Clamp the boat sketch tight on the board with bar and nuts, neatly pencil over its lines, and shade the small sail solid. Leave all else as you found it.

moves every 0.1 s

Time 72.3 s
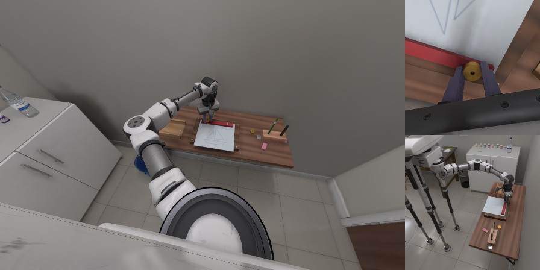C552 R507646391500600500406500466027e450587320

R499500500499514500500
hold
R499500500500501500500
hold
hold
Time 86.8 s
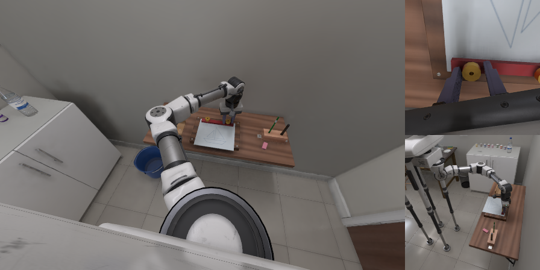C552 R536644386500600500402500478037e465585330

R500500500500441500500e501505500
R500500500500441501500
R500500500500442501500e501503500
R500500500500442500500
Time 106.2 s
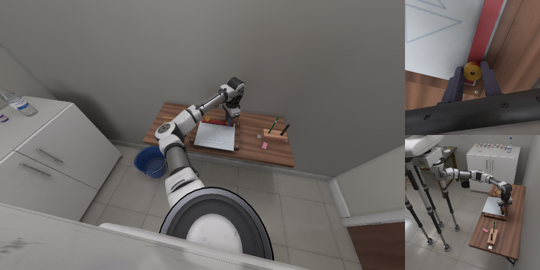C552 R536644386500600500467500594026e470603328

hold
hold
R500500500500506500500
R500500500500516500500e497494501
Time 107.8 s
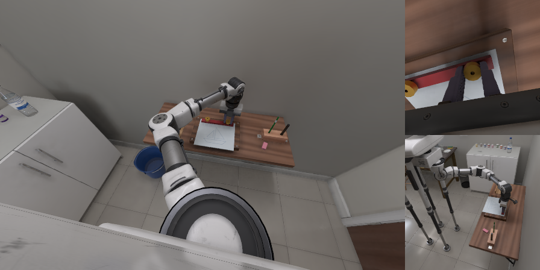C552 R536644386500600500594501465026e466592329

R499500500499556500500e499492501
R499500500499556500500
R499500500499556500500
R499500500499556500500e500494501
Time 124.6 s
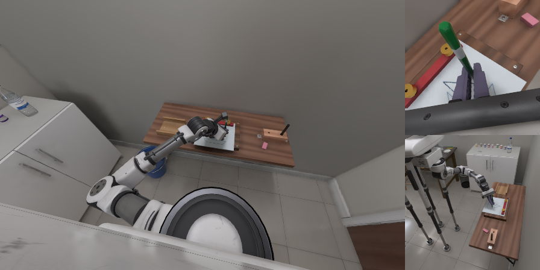C552 R530635364560564548562501422006e427613278

R505502491
R500502496
R494502500
R488502502
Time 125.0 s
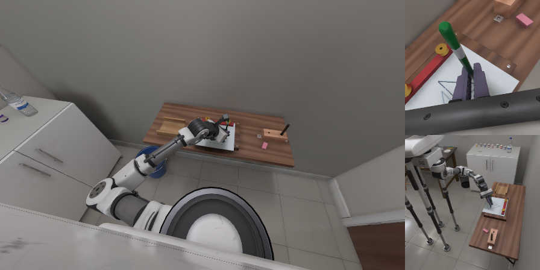C552 R531635361560564548562500421006e427614276

R484502503
R482502504
R482502504
R482502504
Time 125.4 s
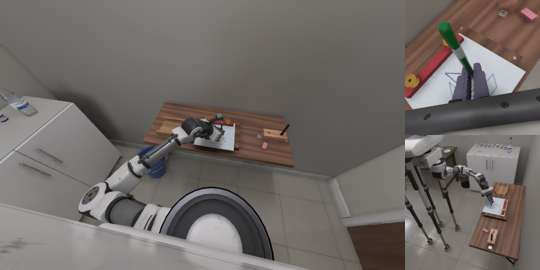C552 R524635362560564547562500421006e425612272

R482502504
R485502504
R490502502
R494502498
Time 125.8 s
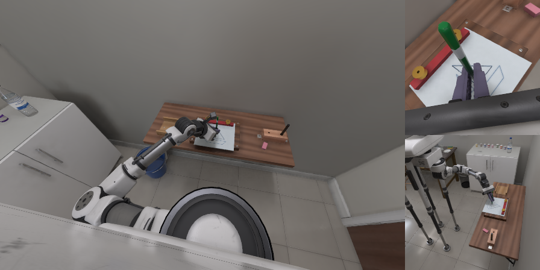C552 R519635363560564547562500421006e423611269

R497502494
R498502492
R499502492
R502502494
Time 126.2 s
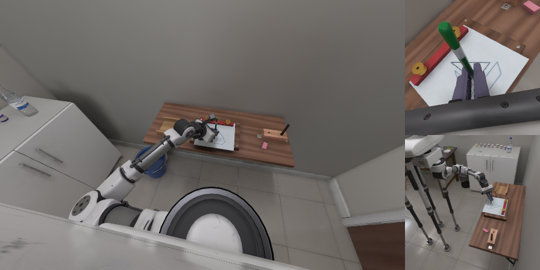C552 R518635360560564548562501422006e423611266

R506502497
R512502498e502499509
R516502498e503500511
R518502497
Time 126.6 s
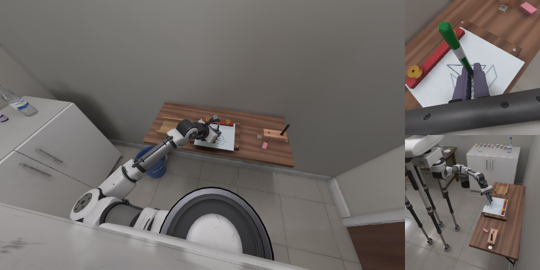C552 R521635359559565548562501422006e423611268

R518502496
R518502496
R517502497
R518502497
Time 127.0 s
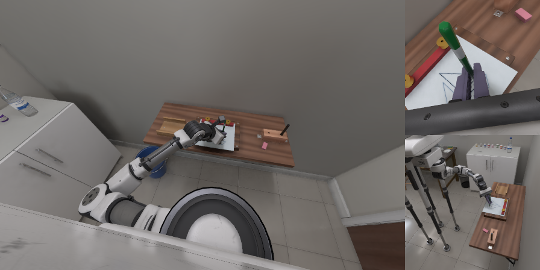C552 R528635358559565548562501422006e425613273

R518502497
R516502497
R510502498
R503502497
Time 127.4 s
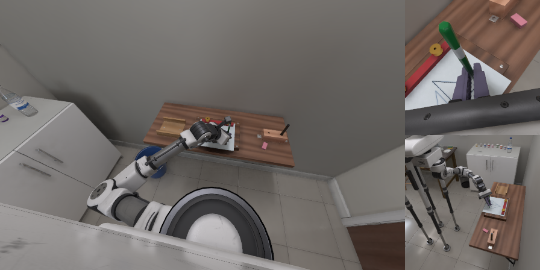C552 R533635357560565548562501422006e428615276

R496502495
R490502491
R486502489
R488502490
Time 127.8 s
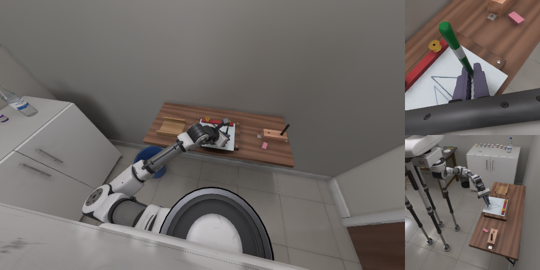C552 R530635354560564548562501422006e426615271

R491502493
R493502497
R492502500
R488502503
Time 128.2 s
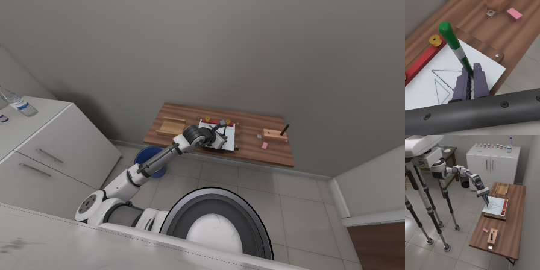C552 R527635352560564547562500421006e424614267

R484502504
R481502504
R481502504
R481502504e494490491
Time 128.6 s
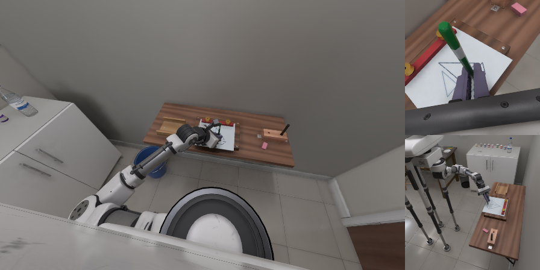C552 R521635354560564547562500421006e422612263

R482502504
R482502504
R482502504
R481502504
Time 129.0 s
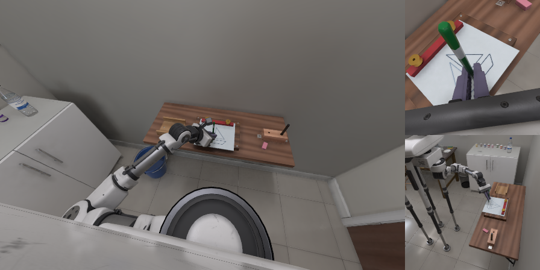C552 R514635355560564547562500421006e421609259

R481502504
R485502503
R489502502
R493502504
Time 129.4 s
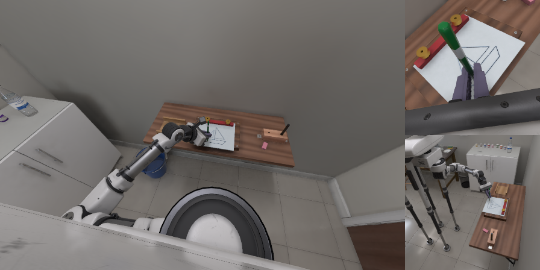C552 R508635356560564547562500421006e420608256

R495502507
R493502513
R491502516
R491502515
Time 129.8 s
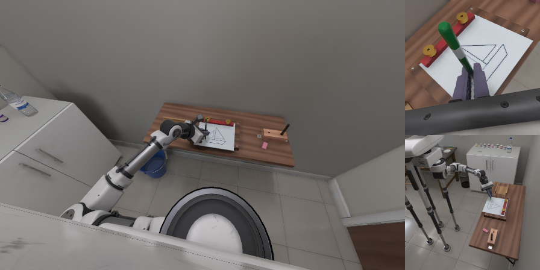C552 R505635360560564547562500421006e420608258

R494502510
hold
hold
hold
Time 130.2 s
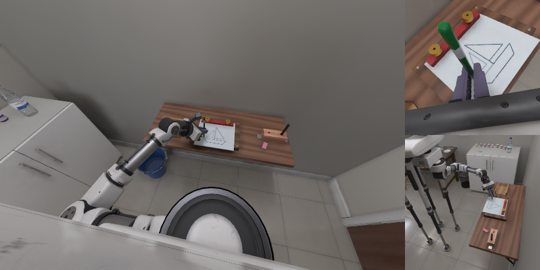C552 R504635362560564547562500421006e420607259

R503502500
R506502499
R513502498
R518502497e501499509
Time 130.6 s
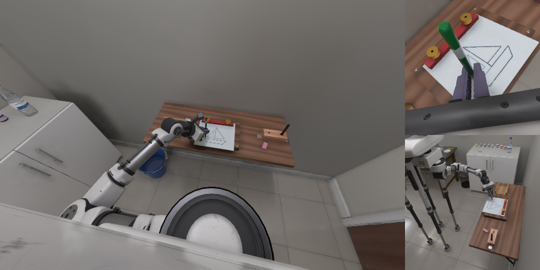C552 R507635362560565548562501422006e420608260

R521502496
R520502496
R520502496
R520502497
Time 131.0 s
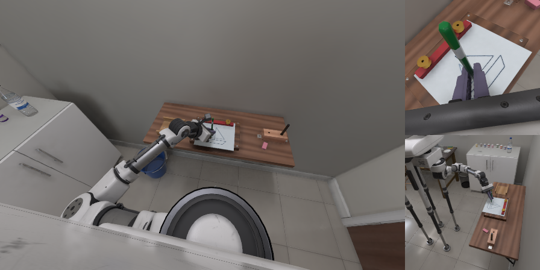C552 R514635361559565548562501422006e421608264

R517502497
R512502498
R506500499
R501498501
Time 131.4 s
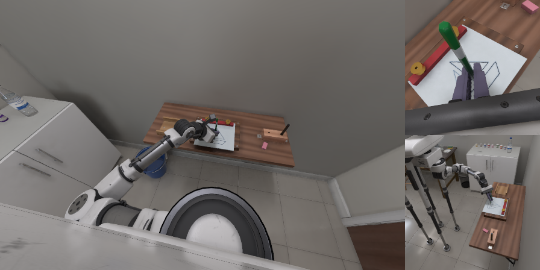C552 R518635360560565547562500421006e422609267

R496498507
R492499512
R494502510
R497503504
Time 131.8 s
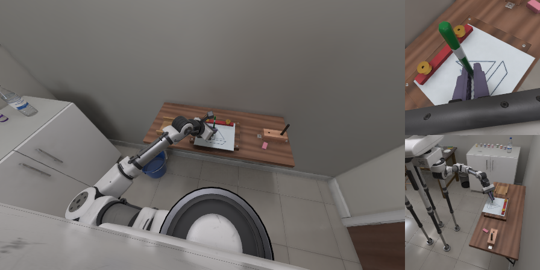C552 R516635363560565547562500421006e422608268

R497503501
R492502501
R485502503
R480502504e496493492
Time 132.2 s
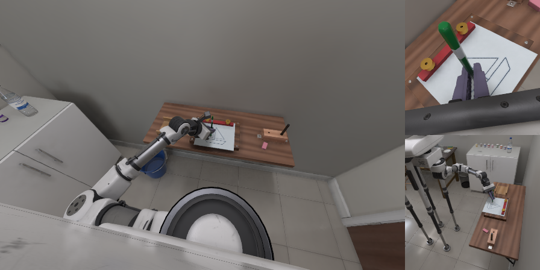C552 R512635364560564547562500421006e422608266

R481502503
R486502502
R495502503
R503502506
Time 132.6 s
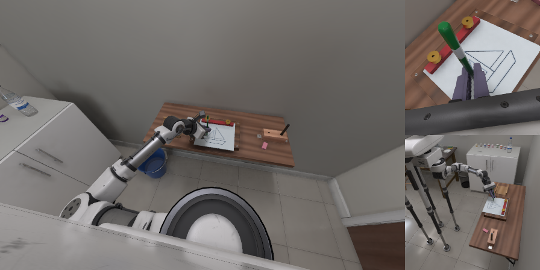C552 R508635365560565547562500421006e421607264

R508502509
R511502512
R512502513
R512502513
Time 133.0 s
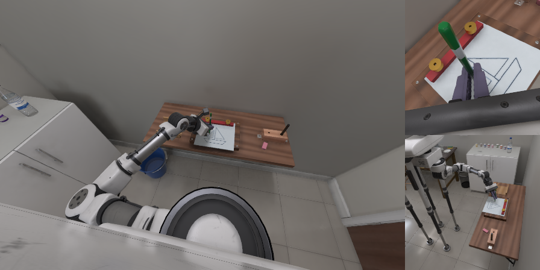C552 R512635370560565547562500421006e422607270

R512502512
R512502512
R512502513
R512502513
